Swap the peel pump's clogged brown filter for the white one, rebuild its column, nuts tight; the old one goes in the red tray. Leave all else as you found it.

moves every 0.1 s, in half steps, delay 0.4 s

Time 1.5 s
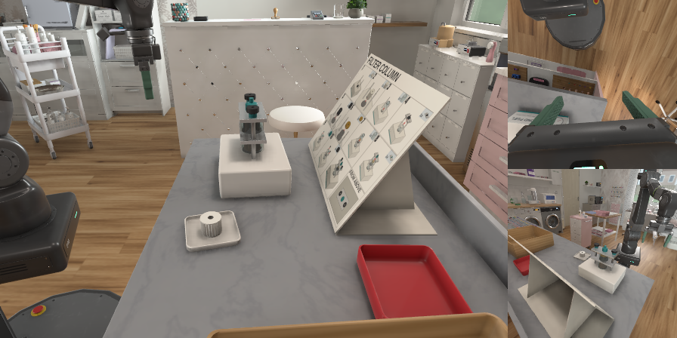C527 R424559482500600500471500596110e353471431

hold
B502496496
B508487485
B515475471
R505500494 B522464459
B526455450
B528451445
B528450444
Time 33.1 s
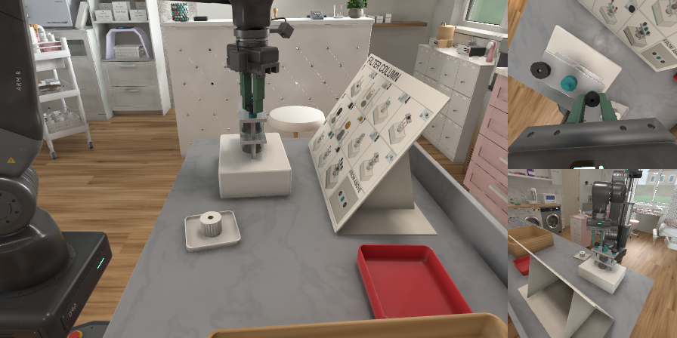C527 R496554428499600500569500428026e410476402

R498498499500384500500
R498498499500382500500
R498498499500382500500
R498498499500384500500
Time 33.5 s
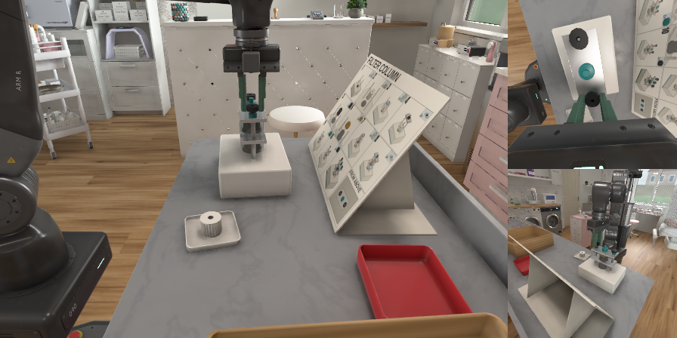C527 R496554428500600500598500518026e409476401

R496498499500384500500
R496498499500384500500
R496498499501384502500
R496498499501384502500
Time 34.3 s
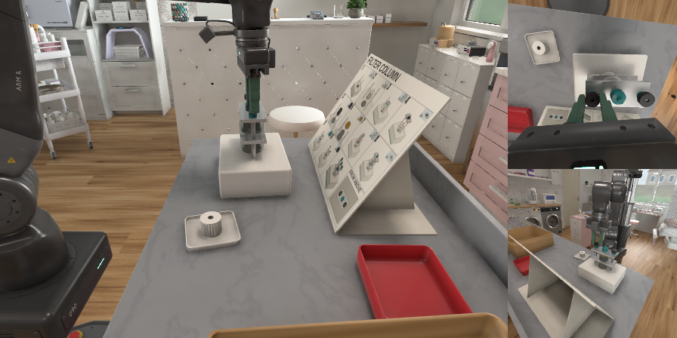C527 R496554428500600500461500592026e409476402

R497498497500384500500
R497498497498384501500
R497498497498384501500
R497498497500382500500
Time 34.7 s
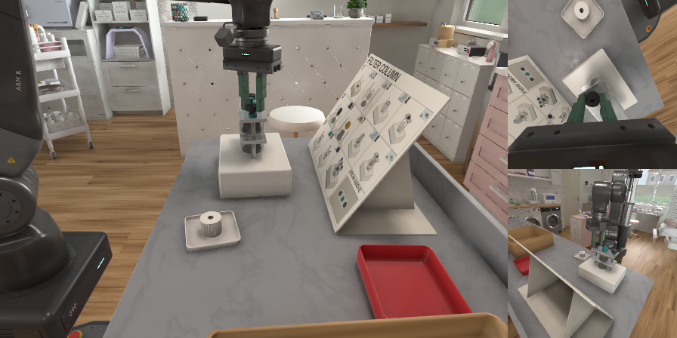C527 R496554429500600500407500537026e409476401

R497498497500382500500
R497498497498384501500
R499498498498384501500
R499498498500384500500
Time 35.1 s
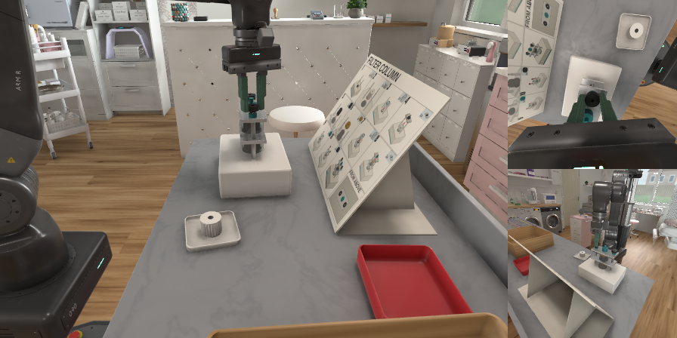C527 R496554429500600500413500451026e409476401

R498498499501392502500
R498496499500434500500
R498494499500478500500
hold
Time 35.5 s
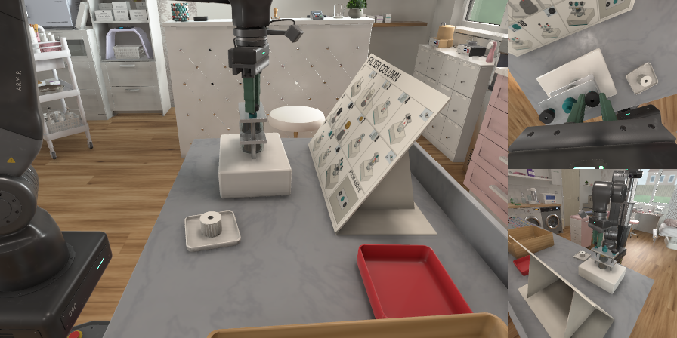C527 R496554428500600500484500401026e409476402

hold
R499498498502500499500
hold
hold
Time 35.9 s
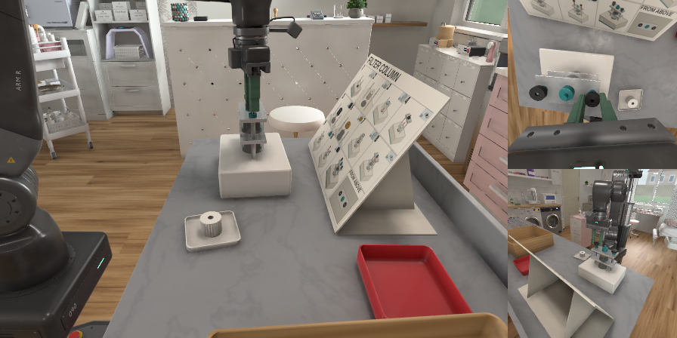C527 R496553428500600499525500403026e409476402

hold
R498480501
R500462506500506500500
R506462521500522500500
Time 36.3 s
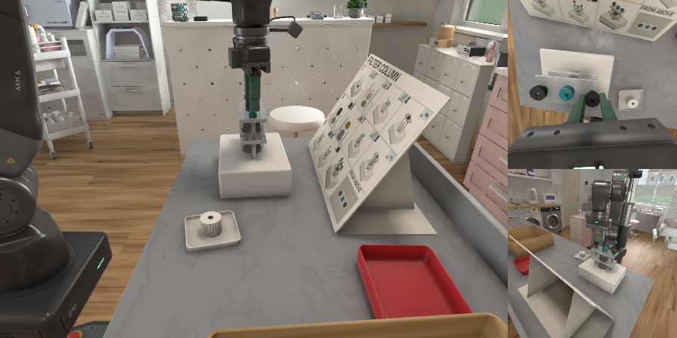C527 R496553428500600500525500403026e409476401

R516474539500540500500
R525486563500562500500
R533496582500580500500
R535500590500590500500
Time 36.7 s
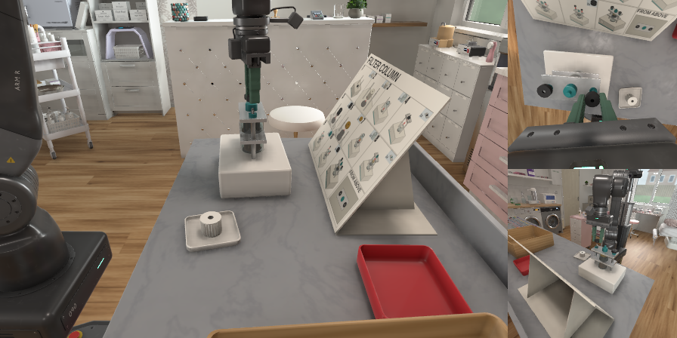C527 R496548430500600500521500402026e409476401

R536500592500592500500
R536500592499592498500
R536504592499592498500
R534518586502586499500
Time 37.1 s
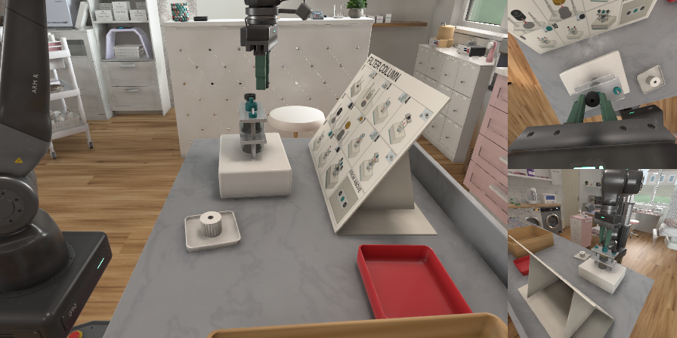C527 R504546447500600500461500408026e419482411

R529538577502578499500
R522566560502564499500
R516590545502548499500
R512604528501532498500
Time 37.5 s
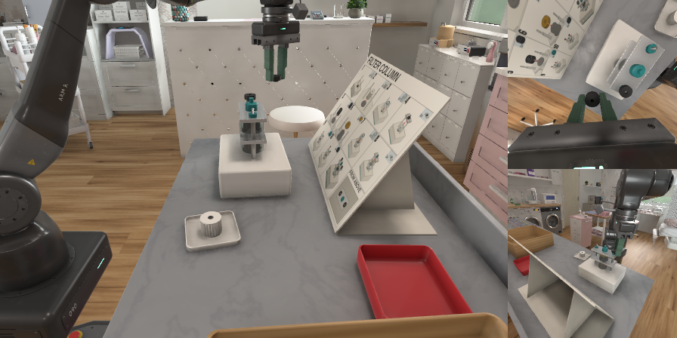C527 R511547466500600499415499447026e427489422

R506610513499516498500
R499612504500506500500
R498612501
R498600499
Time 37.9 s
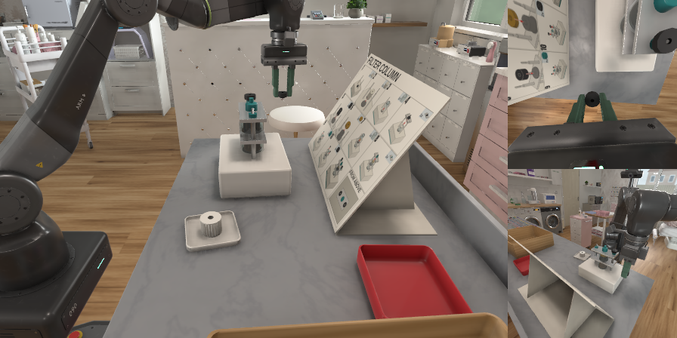C527 R516564479499600500401499489026e435499432

R497582497
R497556497
R498532499
R498512499
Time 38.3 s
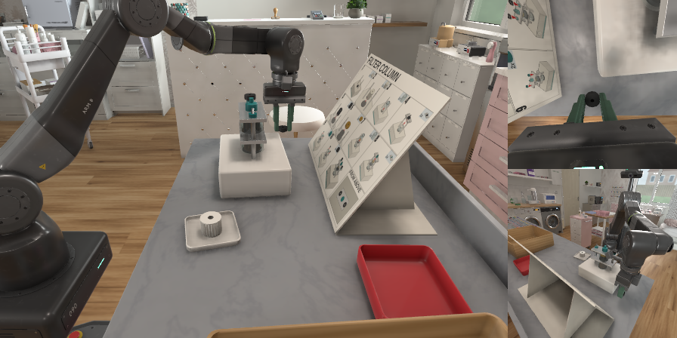C527 R517589480499600500400499494026e439504436

hold
hold
hold
R499500498
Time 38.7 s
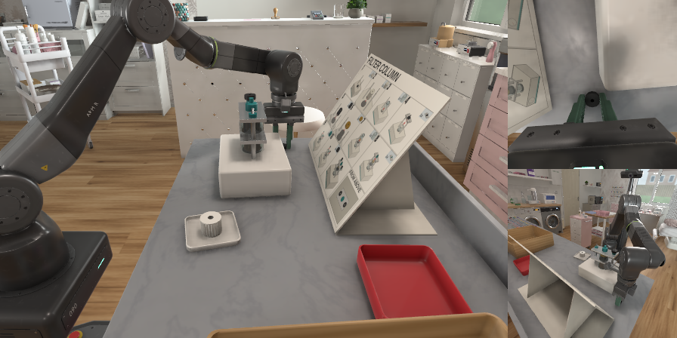C527 R516600480500600500400500493026e441508438

hold
hold
R499500498500500500516
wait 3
R498496499
hold
hold
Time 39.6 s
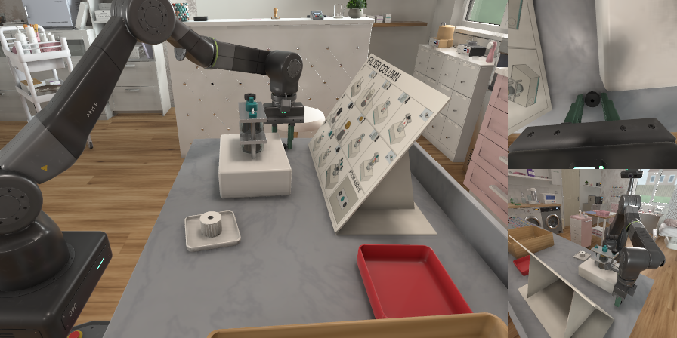C527 R517601480499600500400499493041e441508438

hold
R499476498
R499450498
R498420499
R498400499
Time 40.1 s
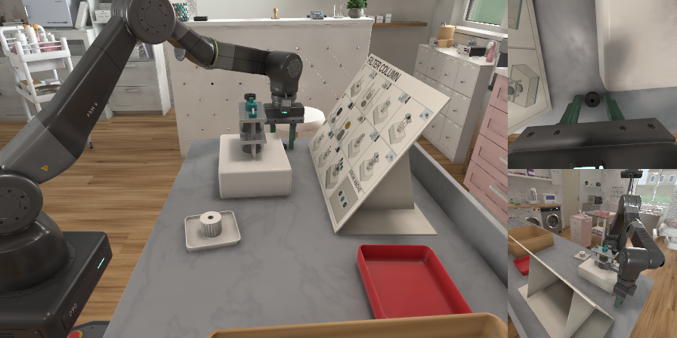C527 R517601480499600500400499493042e441508438

R497386497500502500500
R496384495500504500500
R490384488500512500500
R482388480500524500500
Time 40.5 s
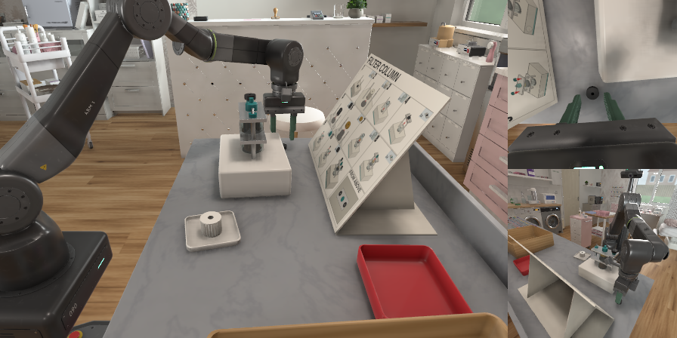C527 R517588480500600500400500493042e438504435

R471400467500540500500
R461418453500556500500
R449444440500572500500
R441466430500584500500
